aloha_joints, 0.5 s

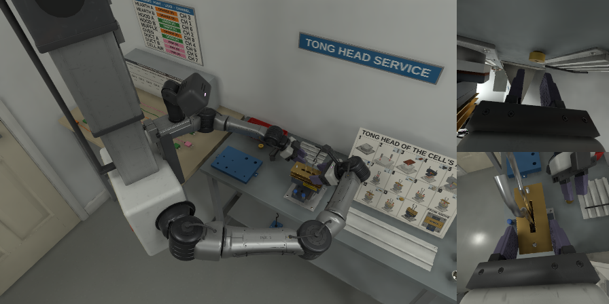R joints 77 31 -75 62 -54 89 -86, 611 -157 161, -33 68 -65, 90 43 0, 58. L joints 65 23 -78 77 -117 35 6, 675 11 52, 52 -59 -62, 75 66 0, 31. Torso joints 328. Base. Camera -13 -735 1215, 27 62 -74, 87 -48 -8
[1.130, 0.402, -1.358, 1.346, -2.049, 0.607, 0.102, 0.33, 1.342, 0.549, -1.300, 1.079, -0.950, 1.560, -1.509, 0.61, 0.328, 0.000, 0.000, 0.000]

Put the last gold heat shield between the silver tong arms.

[1.133, 0.411, -1.355, 1.367, -2.076, 0.627, 0.137, 0.33, 1.333, 0.547, -1.301, 1.073, -0.954, 1.555, -1.520, 0.51, 0.328, 0.000, 0.000, 0.000]
